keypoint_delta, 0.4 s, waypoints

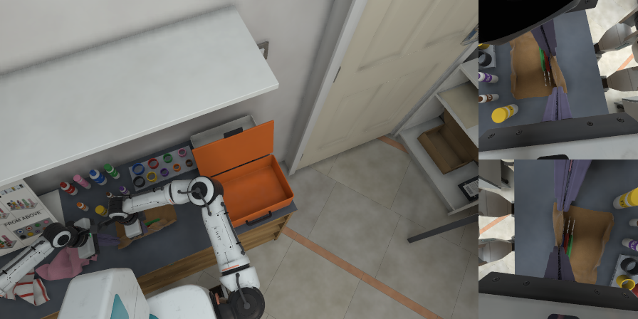R -375 1218 244, 3 100 -6, -36 7 93, 3. L -477 1218 200, 34 94 8, 36 -6 -93, 2. Base. Camera 1281, 0 91 40, 100 1 0

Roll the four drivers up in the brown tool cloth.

R495496517506496480503500488 L494498520507496479504501487 B500500500
